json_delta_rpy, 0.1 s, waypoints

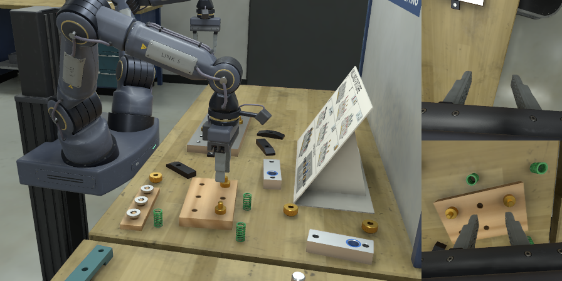R 496 -327 107, 0 0 -100, 0 -100 0, 41. L 241 459 224, 0 0 -100, -99 -15 1, 61. Base. Camera 695 -1231 559, -23 90 -38, 97 25 1

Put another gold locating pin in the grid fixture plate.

{"right": {"position": {"x": 5.2, "y": -37.2, "z": -18.6}, "rotation": {"roll": -0.1, "pitch": -0.2, "yaw": -0.3}}, "left": {"position": {"x": 0.1, "y": -0.3, "z": 0.1}}}
